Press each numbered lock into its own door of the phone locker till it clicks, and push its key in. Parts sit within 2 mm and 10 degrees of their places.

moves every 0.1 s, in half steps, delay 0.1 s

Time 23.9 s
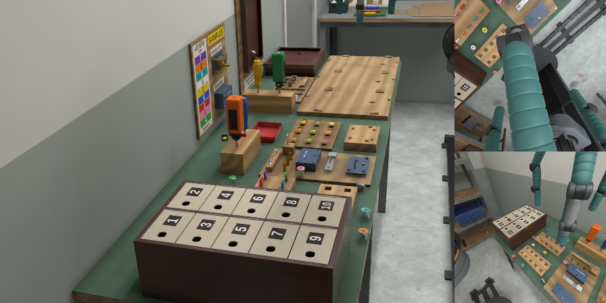C525 R576576599500600501531499595128e616510557

hold
R500506500
R500518500e500518500
R500532500e500536500
R500546500e500544500
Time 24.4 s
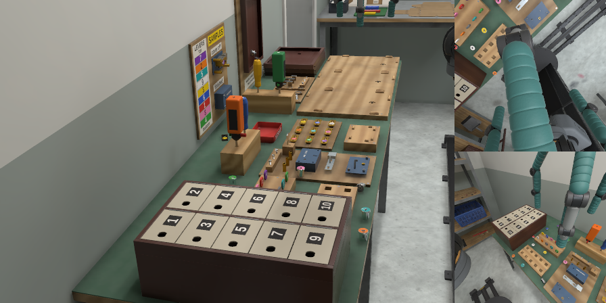C525 R576580599500600500531499595128e616514557

R500554500e500542498
R500550500e500542498
R500540500e500542500
R500540500e500542500
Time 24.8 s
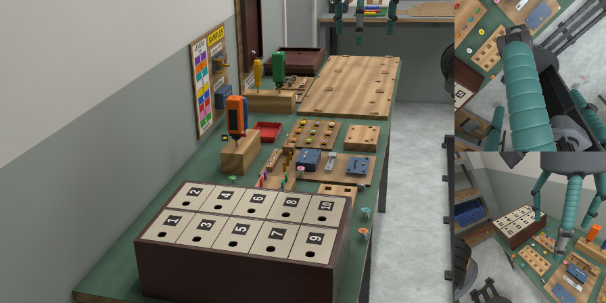C525 R576590599500600500531499595128e616521556

R500540500e500542500
R500530500e500542502
R500514500e500528502
hold
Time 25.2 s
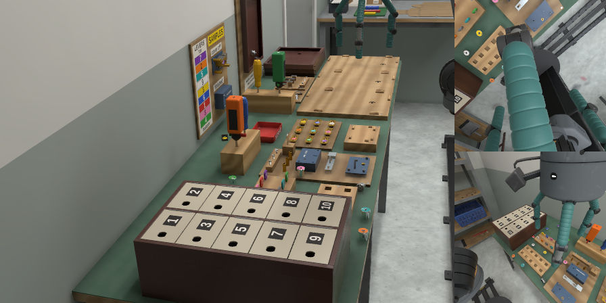C525 R576597599500600501531499595128e616532557

hold
hold
hold
hold
B500507500
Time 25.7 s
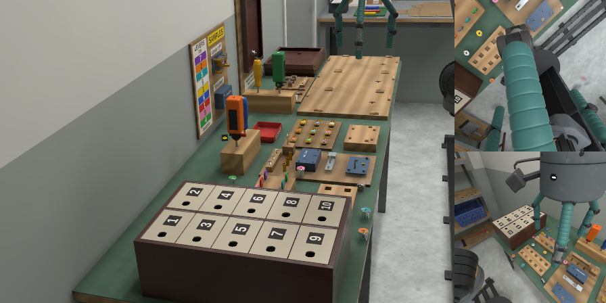C525 R576597599500600501531499595128e616531557

B500521500
B500536500
B500548500
B500553501
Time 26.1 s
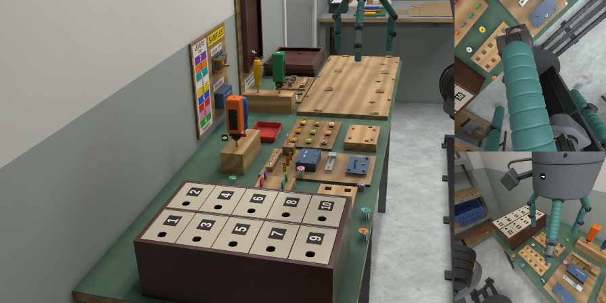C525 R573597589500600500531500595128e612531544

B500551501
B500543500
B500531500
B500514500
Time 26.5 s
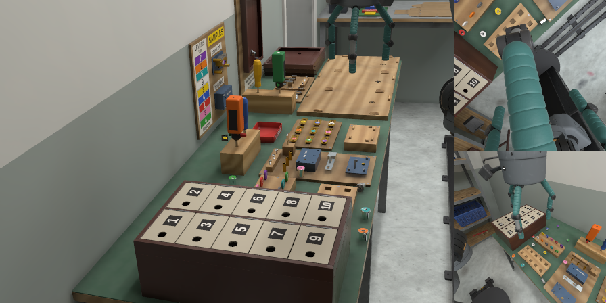C525 R567597570500600501531499595128e607531528

hold
hold
hold
hold
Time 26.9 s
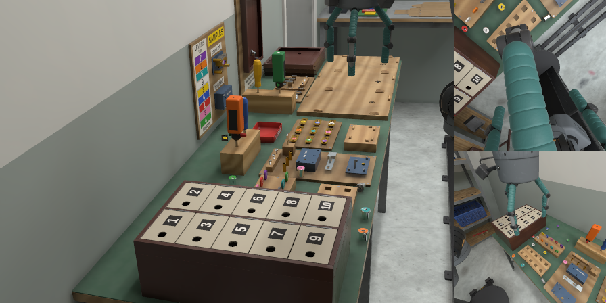C525 R566597568500600500531499595128e606531525

hold
hold
hold
R502508496500504502460
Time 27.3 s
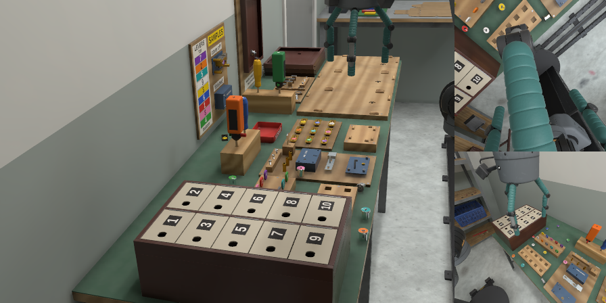C525 R566597567500600501531499595128e606531525

R505522489498508504460
R512550483495516509460
R518576480493524513460
R520590476492530515460
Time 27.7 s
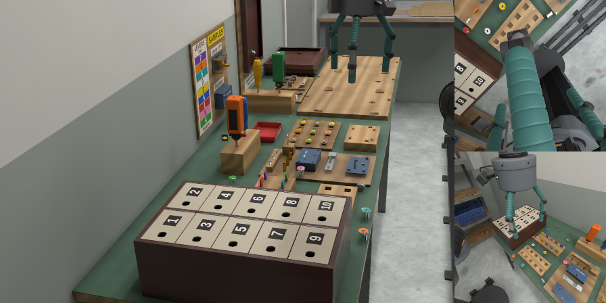C525 R568605565496600498540503592112e610531520

R519594474492530515460
R516598478491530513460
R512600483489530513460
R511600487487530513460
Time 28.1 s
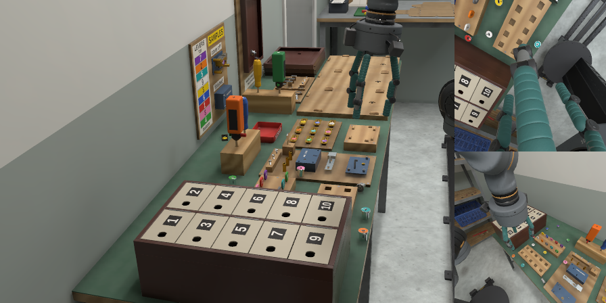C525 R571627559484598494558515580076e612531519

R507600491487530513468
R505602493487530513500
R504602496487528511500e467522590
R502602498485528512500e462540601
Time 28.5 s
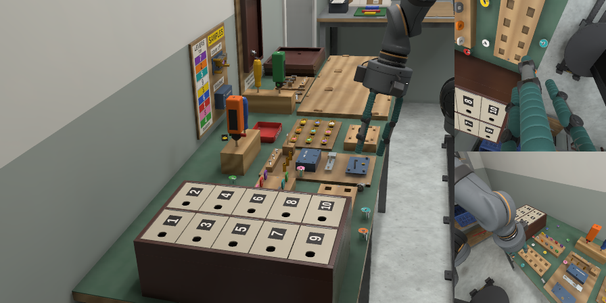C525 R572647557473596489571528564045e609532530

R500602500485528512500e471562602
R502598500487526509500e487578588
R500588500487524509500e503582566
R498566502491518507500e507570544
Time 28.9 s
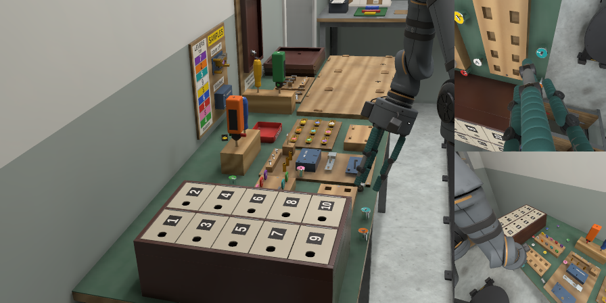C525 R573669556462591484580541544040e603545552

R498544502494512505500e507546525
R500522500
R500506500
hold
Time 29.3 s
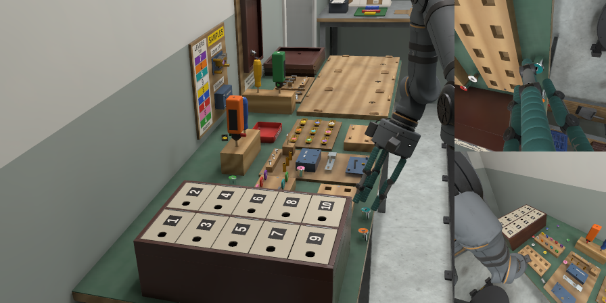C525 R573679556457589482582547533040e604556559

hold
R494504501500500500500
R490508499
R492514499
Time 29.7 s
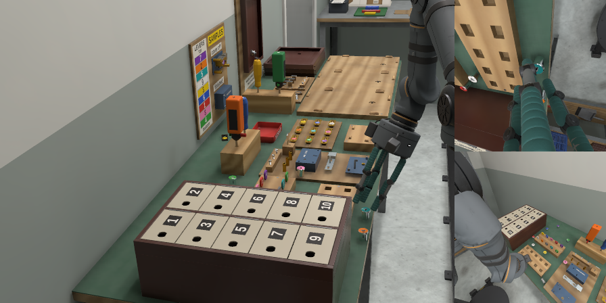C525 R572680556457589483582546533040e604556559

R498518500
R500516500
R500510500500500500486
R500506500
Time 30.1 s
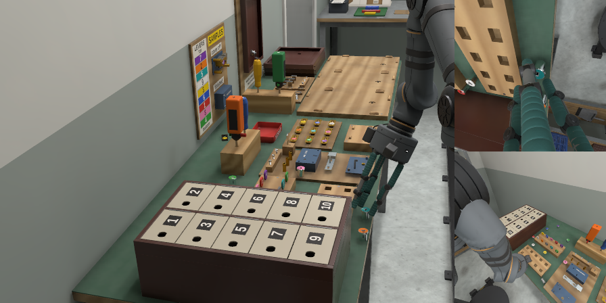C525 R571683556457589483582546533040e603560560

hold
hold
hold
hold
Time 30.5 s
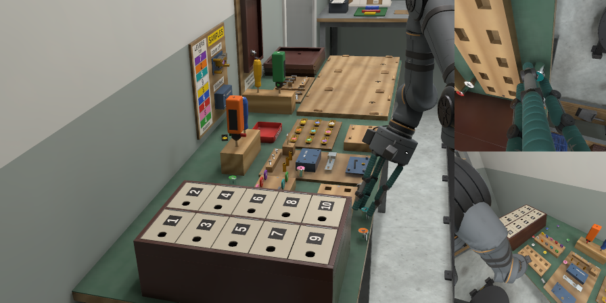C525 R571684556457589483582546533028e603560560

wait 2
R500482500
R498458500
R489424495500498500500
R474398485500494500500e486418427
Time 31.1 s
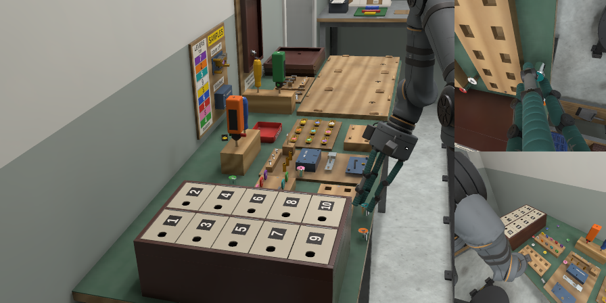C525 R571677556457589483582546533028e603551555

R455394473498494500500e479424400
R433404461498494500500
R415424453498494500500
R402442448498494502500
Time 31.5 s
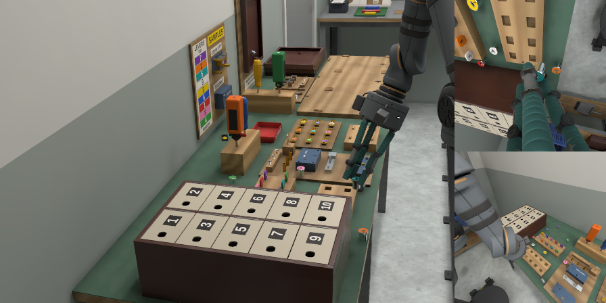C525 R562658551458589482581546536028e599540538

R395460443498494502500
R391472439500494502500
R389482439500494502500
R387486440498494502500
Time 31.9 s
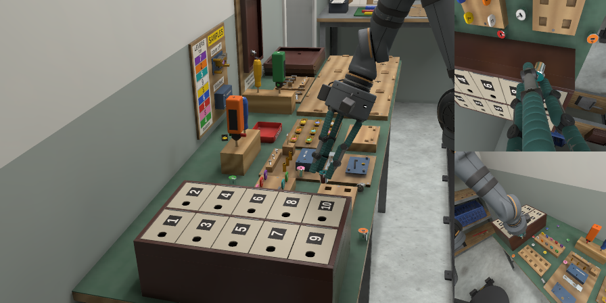C525 R537648538460589480580545540028e587537521

R387488440498494502500
R389488439500496502500
R389486437500496502500
R387486438500496504500
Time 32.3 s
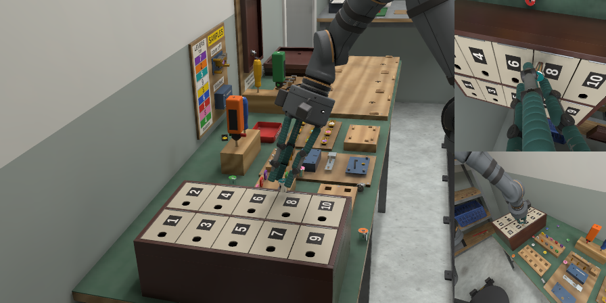C525 R516646527461589478578545543028e578539516

R387488440500494504500
R389488441500494502500
R389488439500496502500
R387490440500496502500
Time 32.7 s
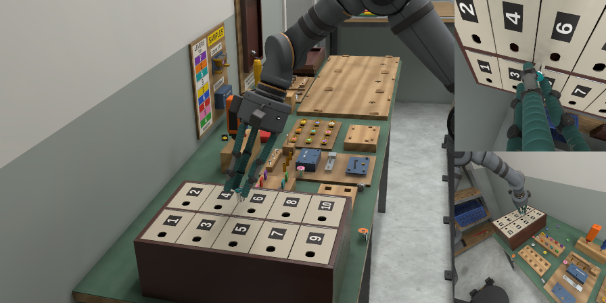C525 R488642512462589476576545546028e562548508

R387494440498494504500
R389500441498494504500
R398512447
R413520455500496504500
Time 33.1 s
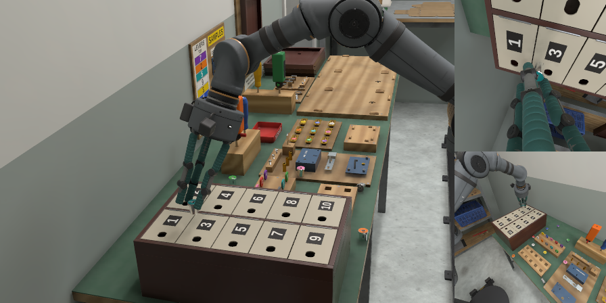C525 R467641501463589474575545549028e550559505

R445524474
R475522491
R490510499
R496502500
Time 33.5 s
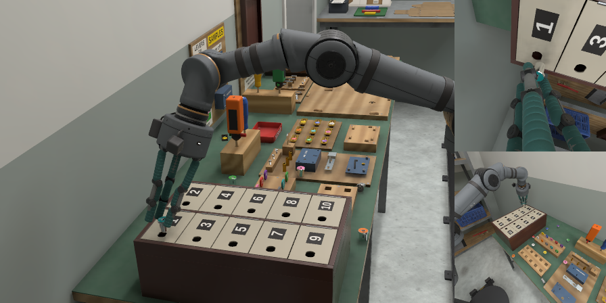C525 R455646494462589474573546550028e540575503

hold
hold
hold
hold
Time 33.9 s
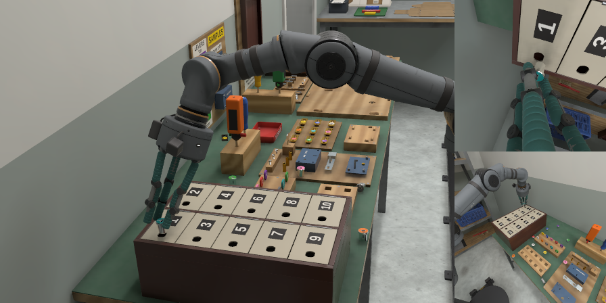C525 R454646494462589474573546550028e541574503

hold
R500500502
hold
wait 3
R495502507
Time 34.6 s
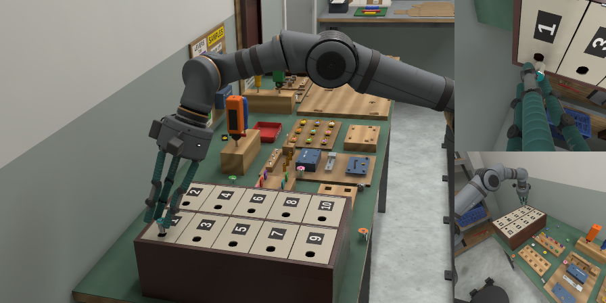C525 R454646494462589474573546550028e541574504

R491506513
R493510511
R496514502
R500518498
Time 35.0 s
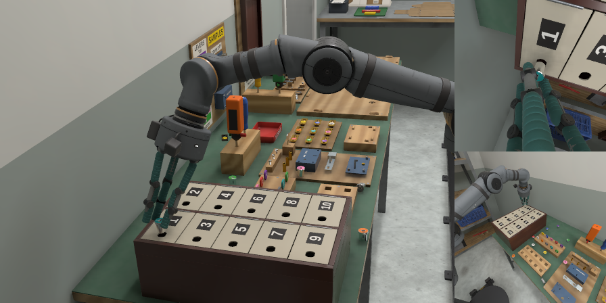C525 R453648496462589474573546550028e539577505

R500522498
R500520502
R500516502
R500508500
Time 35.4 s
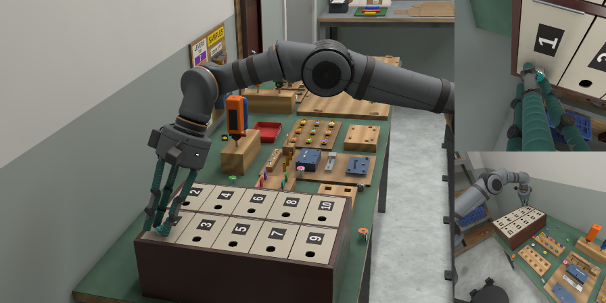C525 R453653496462589474573546550028e539579505

R500504500
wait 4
R500502500
hold
hold
R500502500500500498509
hold
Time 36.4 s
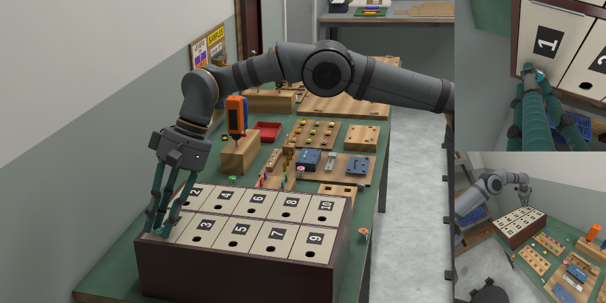C525 R453653496461589474573547550028e539579505

hold
R500502500
R500500500
R502494502
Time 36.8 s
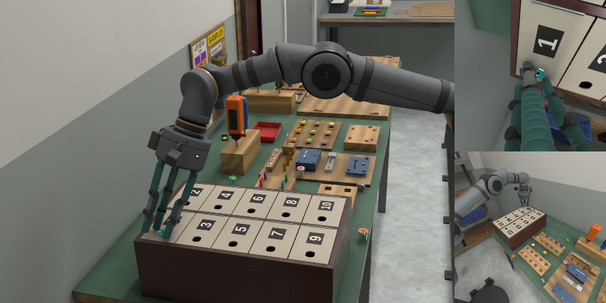C525 R453653496462589474573546550037e539580505

R502490502500500500471
hold
hold
hold
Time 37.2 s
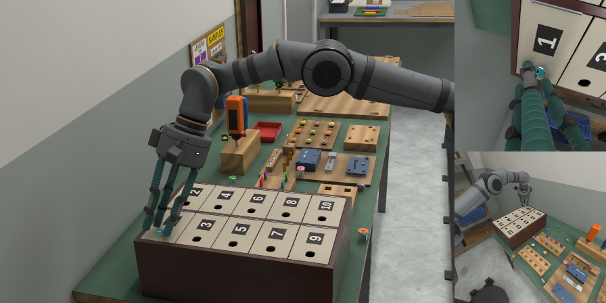C525 R454651496462589474573546550027e539579505

hold
hold
hold
hold
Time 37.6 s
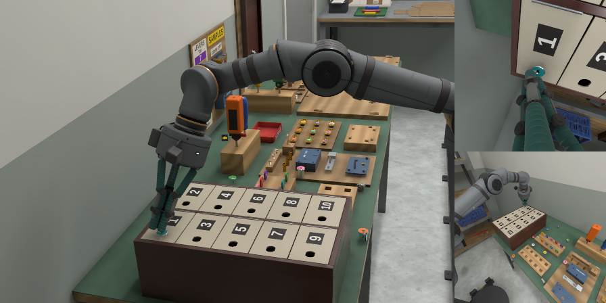C525 R453652496462589474573546550006e539579505

R500506500
R500516500
R500524500
R500530500
R500538500
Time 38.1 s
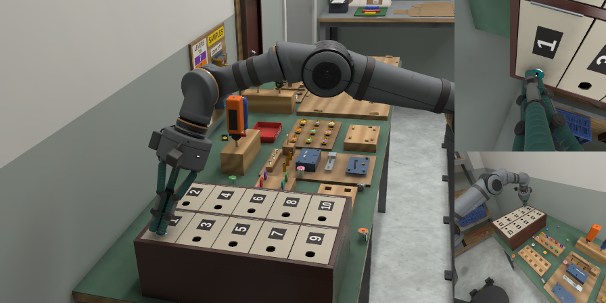C525 R453653496461589474573547550005e539579505

R500546500
R500548500
hold
hold
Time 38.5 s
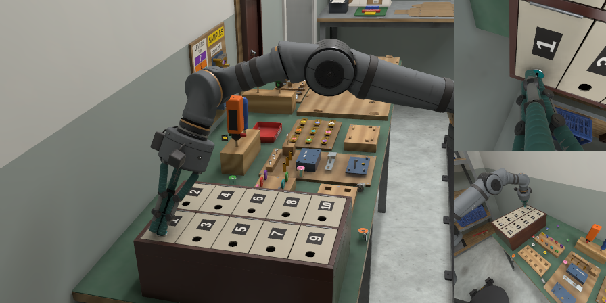C525 R454653496460588474572548550005e539579505

R498534500
R500520500
R504500504502498496500
R513482513506496499535
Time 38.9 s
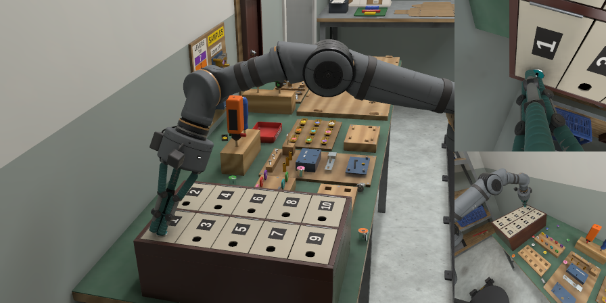C525 R453653496461588474573547550005e539579505

R544476538512488503500
R577480560519480504500
R596494574525476503500
R601502578526474503500
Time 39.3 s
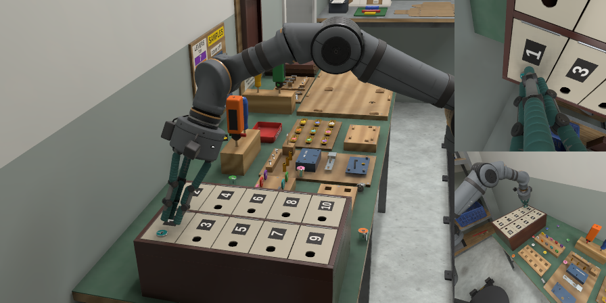C525 R463650504462590478567543560020e545566507

R603506580526474501500e558438514
R605506581526474499500
R603506580526472499500
R601506582526472497500
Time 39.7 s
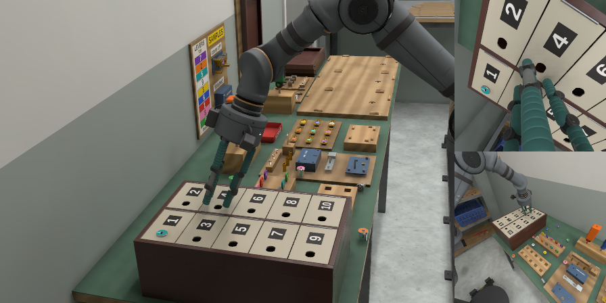C525 R488650523462592490551529581040e562548512

R603506584526472497500
R603506582526472497500
R603508582526474495500
R599514578524474495500
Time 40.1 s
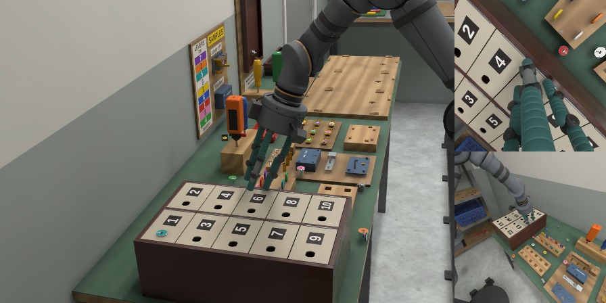C525 R508651538464593499535514593040e571542516

R577532564522476496500e521498528
R555552548519480494500e498516518
R540566532517482494500e485536512
R524580518517482494500
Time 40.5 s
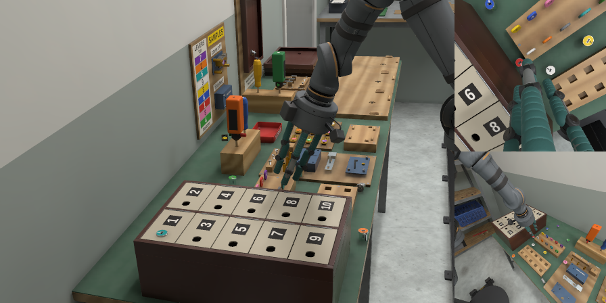C525 R526659553466594509516496599040e576544522

R511590509519480494500
R504582504518482496500
R500564500514488497500
R500536502510494497500
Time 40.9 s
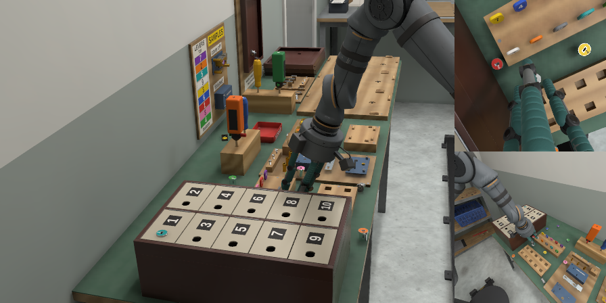C525 R529677555467593515502485599040e573559519

R498514502
hold
hold
hold
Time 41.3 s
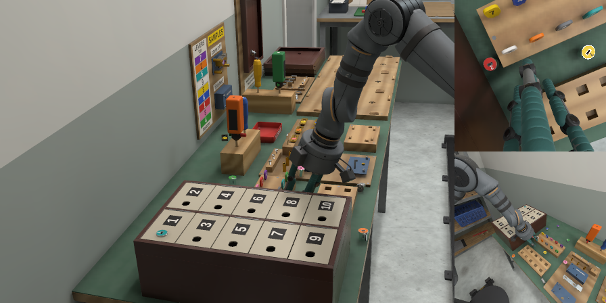C525 R529680555468593518500482598040e573561518

hold
R498512500
R498522502
R498522502
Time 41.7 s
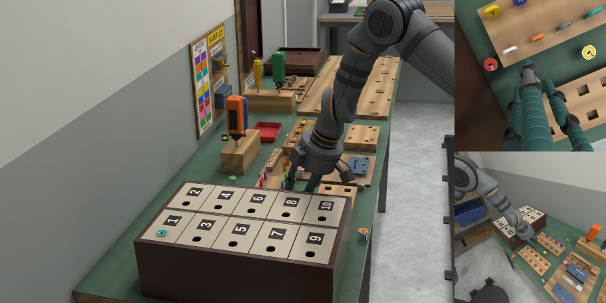C525 R529681555468593517500482598040e572563519

R498514502500500500486
hold
hold
hold
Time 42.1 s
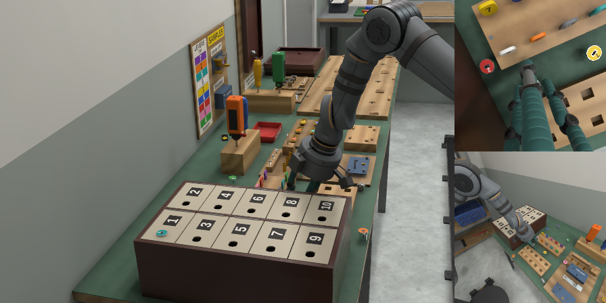C525 R528684555468593517500482598035e572565519

hold
hold
R500500500500500500497
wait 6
Re510508495
Re513512491
hold
hold
R502484500500502500500
